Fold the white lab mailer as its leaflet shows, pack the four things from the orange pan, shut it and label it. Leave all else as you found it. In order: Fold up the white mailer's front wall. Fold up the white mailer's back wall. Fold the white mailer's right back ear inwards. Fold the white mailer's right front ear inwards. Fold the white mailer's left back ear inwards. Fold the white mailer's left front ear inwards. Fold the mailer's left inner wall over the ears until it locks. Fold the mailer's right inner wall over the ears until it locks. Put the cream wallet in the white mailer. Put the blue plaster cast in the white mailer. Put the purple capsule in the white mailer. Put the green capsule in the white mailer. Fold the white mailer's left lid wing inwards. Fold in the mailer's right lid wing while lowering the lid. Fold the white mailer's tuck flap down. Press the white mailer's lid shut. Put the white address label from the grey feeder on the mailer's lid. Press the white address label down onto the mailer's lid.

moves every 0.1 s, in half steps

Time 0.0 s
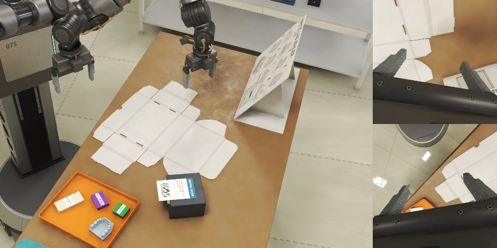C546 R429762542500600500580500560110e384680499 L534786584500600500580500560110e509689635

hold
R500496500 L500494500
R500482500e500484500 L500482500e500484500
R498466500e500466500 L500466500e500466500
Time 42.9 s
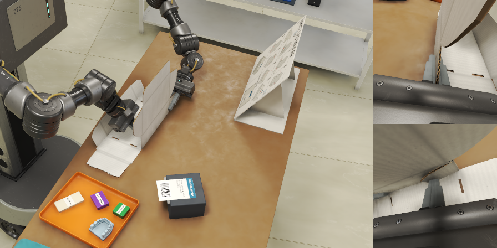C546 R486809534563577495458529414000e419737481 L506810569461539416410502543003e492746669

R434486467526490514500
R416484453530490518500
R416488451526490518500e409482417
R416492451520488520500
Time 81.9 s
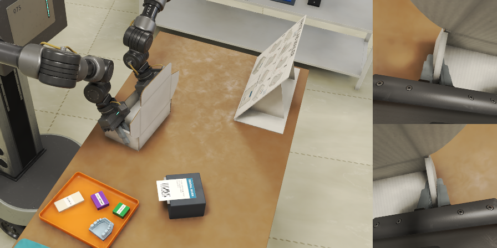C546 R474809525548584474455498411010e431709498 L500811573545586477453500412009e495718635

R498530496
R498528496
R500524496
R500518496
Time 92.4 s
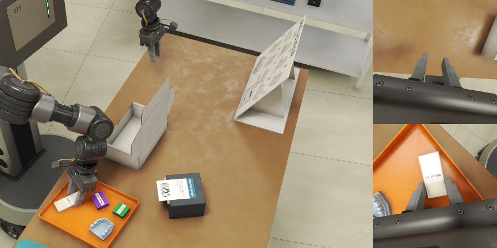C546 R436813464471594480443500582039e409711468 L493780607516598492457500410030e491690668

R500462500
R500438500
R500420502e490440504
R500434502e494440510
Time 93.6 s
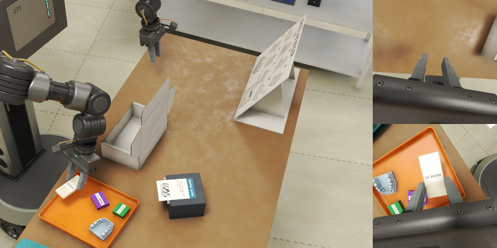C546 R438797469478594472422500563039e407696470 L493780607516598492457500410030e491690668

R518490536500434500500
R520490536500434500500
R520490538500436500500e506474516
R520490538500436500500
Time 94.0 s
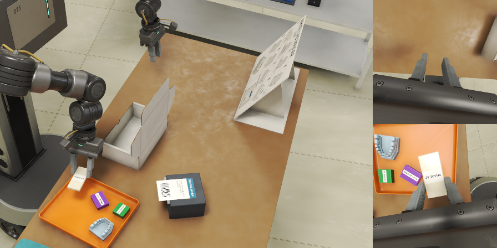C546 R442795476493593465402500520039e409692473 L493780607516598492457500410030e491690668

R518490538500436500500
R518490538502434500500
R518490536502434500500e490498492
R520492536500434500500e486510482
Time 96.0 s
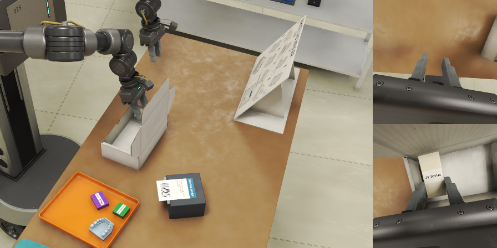C546 R486796545532594486461500408039e434698511 L493780608516598492457500410030e491690668

R502584500
R498570494e510548506
R498552498 L498500500
R498536500498500500510
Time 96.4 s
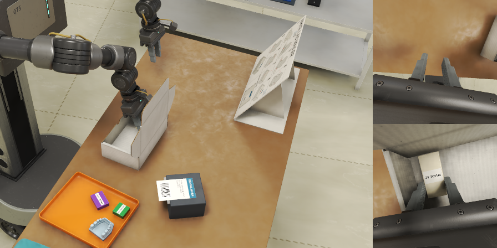C546 R486811544532594487461500408039e437709513 L493780607516598492457500410030e491690668

R498518500498500500509
hold
hold
hold
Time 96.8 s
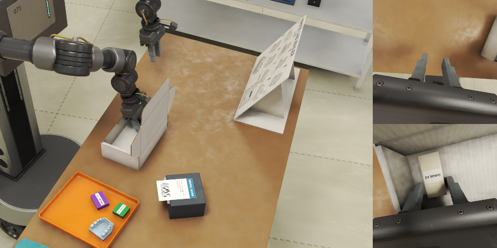C546 R486813545532594486461500408048e437711513 L493780607516598492457500410030e491690669

hold
hold
R500470500
R500436500
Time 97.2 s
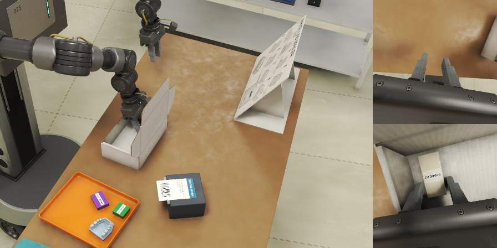C546 R486811545532594486461500408048e437710513 L493780607516598492457500410030e491690669

R500400498
R494390490
R480412452e464426450
R463450412e453448418
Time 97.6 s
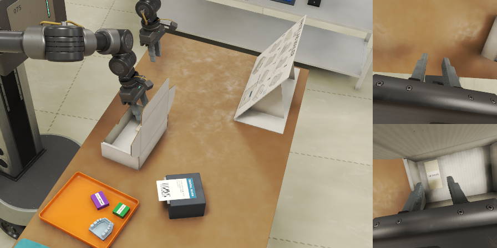C546 R485792541533593486461500408048e432695508 L493780608516598492457499410030e491690669

R451480384e443472393
R445494374e437488389
R445502374e429494389
R447502376e423498395
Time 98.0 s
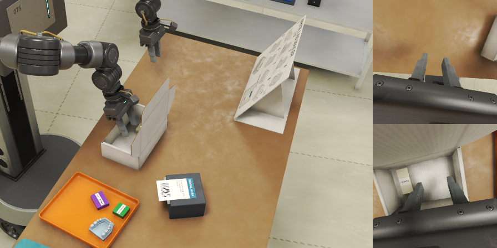C546 R474789517533593486461500408048e420691487 L493780607516598492457500410030e491690669

R449502376e417500401
R453502374500502500506e413510407
R463508372500508500500e417534413
R471516370500512500512e423540425
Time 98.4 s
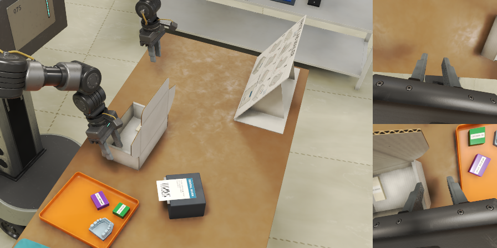C546 R465790491532593486459500409050e403694467 L493780607516598492457500410030e491690669

R479522368500516500500
R485524370498516498506e438546449
R487524370498516498500
R485526368498516500506
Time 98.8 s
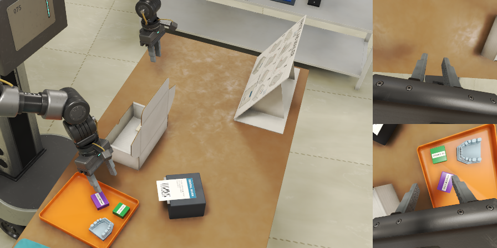C546 R462795464531593482449500414067e389703456 L493780607516598492457499410030e491690669

R487524368498514500500
R487522376498512498500
R493512422500508498500
R496504468
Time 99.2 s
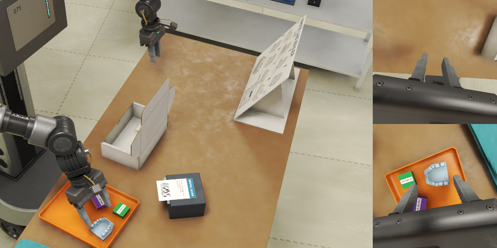C546 R459799441530593479442500418072e383708452 L493780607516598492457500410030e491690669

hold
hold
hold
hold
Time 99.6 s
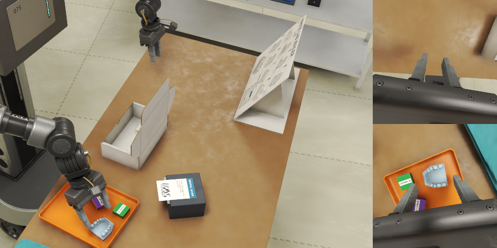C546 R459799441530593479442500419072e383708452 L493780607516598492457500410030e491690669

R502528500500502500500
R502554502
R502560502
R502542500
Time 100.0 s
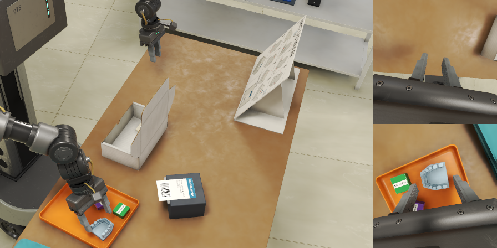C546 R459807441529593479441500419072e385713452 L493780607516598492457500410030e491690669

R500532500
R498528500
R498518500
R500506500
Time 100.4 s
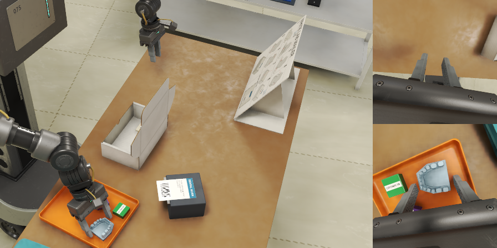C546 R459813441530593479441500419072e386716452 L493780607516598492457500410030e491690669

hold
R500498500498500500496
hold
hold
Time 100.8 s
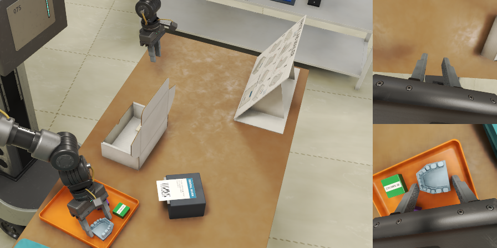C546 R459813441530593478441499419068e386716452 L493780607516598492457500410030e491690669

R500500502500500500496
hold
R500500500502500500496
hold
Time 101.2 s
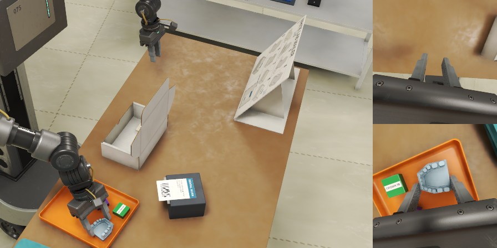C546 R460813441530593479441500419061e386716452 L493780607516598492457500410030e491690669

R500500500500500500496
hold
hold
R500496500
R498478500
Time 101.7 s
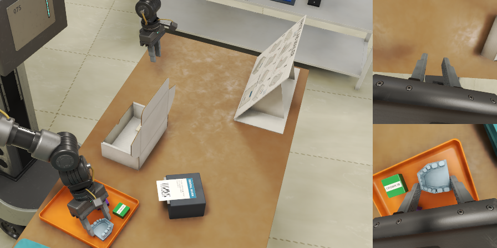C546 R460813441530593478441500419061e386716452 L493780607516598492457500410030e491690669

R500452500
R500428500
R498422500
R498446502
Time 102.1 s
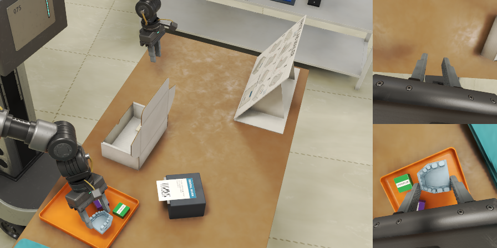C546 R459800441530593478441500419061e383710452 L493780607516598492457500410030e491690669

R500478500
hold
hold
hold
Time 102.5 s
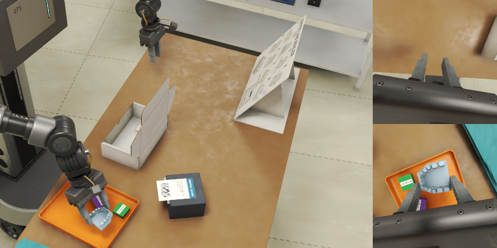C546 R459798441530593478441500419061e383708452 L493780607516598492457500410030e491690669

R506490554500496500500
R511482608500490500500
R517476640500484500500e538472522
R515476636500484500500
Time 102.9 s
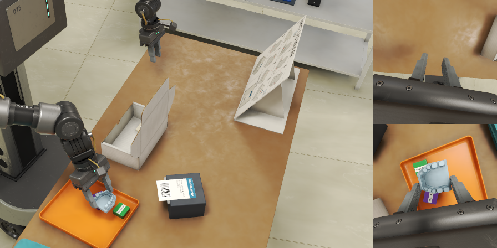C546 R461795458531593480446500416061e387705454 L493780607516598492457500410030e491690668

R517476636500482500500
R515478634500482500500
R519480634502484500500e568476549
R525482634502486500500e575474561
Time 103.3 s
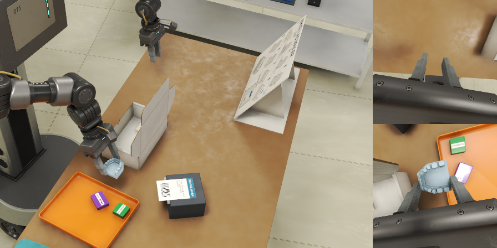C546 R465791485534593484457500410061e398700462 L493780607516598492457500410030e491690668

R535490630500490500500
R543498626
R545514614
R541534596
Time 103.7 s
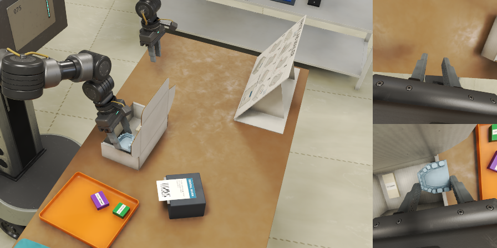C546 R472790510534593485461500408061e416699477 L493780607516598492457500410030e491690668

R525562562
R510582526
R500584502e514556506
R498570496
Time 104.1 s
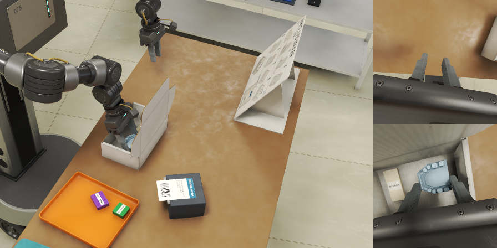C546 R476805519534593485460500408061e424710485 L493780607516598492457500410030e491690669

R498552498
R498536500500500500510
R500518500500500500509
hold
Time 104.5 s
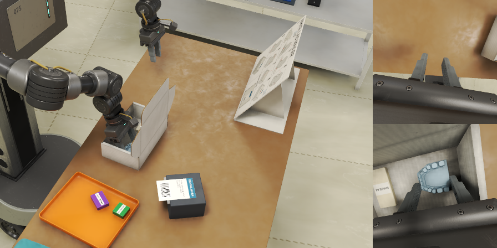C546 R476813518534593485461500408064e424716485 L493780607516598492457500410030e491690669

hold
hold
hold
R500472502
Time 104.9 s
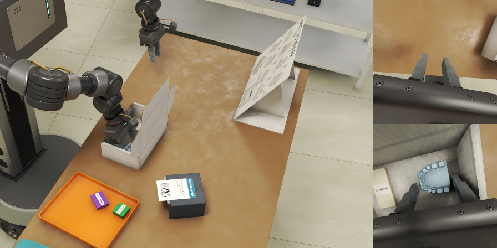C546 R476813518534593485461500408070e424716485 L493780607516598492457500410030e491690669

R500442500
R500408500
R494396492
R482410462e460430468
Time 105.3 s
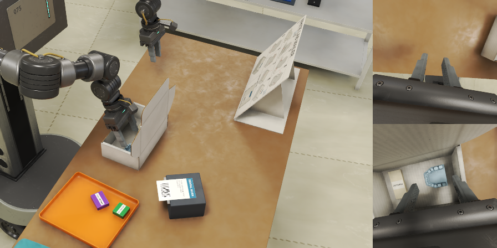C546 R475794517534593485461500408070e422704483 L493780607516598492457500410030e491690669

R469442426
R457472396
R451492384
R449500382
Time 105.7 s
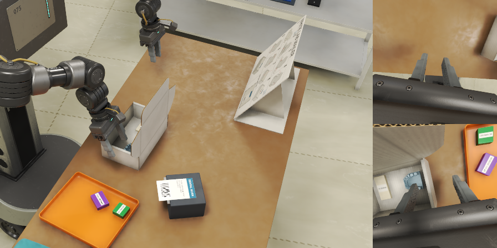C546 R467789496534593486461500408070e407699469 L493780607516598492457500410030e491690669

R449502384500502502496e409506429
R453510392504516506500e426506449
R459520400508532512500
R471530422512550518496
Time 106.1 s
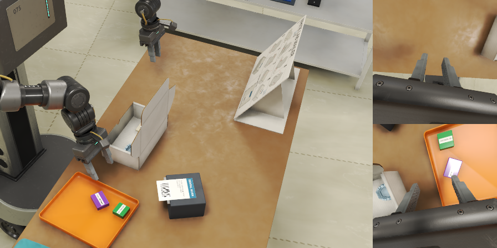C546 R457792475527595485448501415061e392701458 L492780607516598492457500410030e491690669

R482534446514560520500
R486540458516564520496
R486536464518560518500
R490522476512540510496
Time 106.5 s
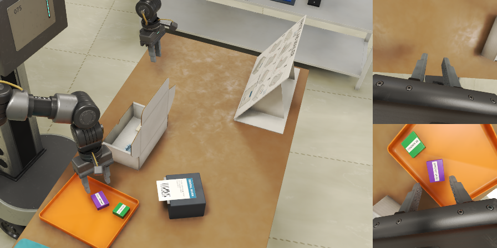C546 R455799466508599489417500445053e395706459 L493780607516598492457500410030e491690669

R496508490
hold
hold
hold
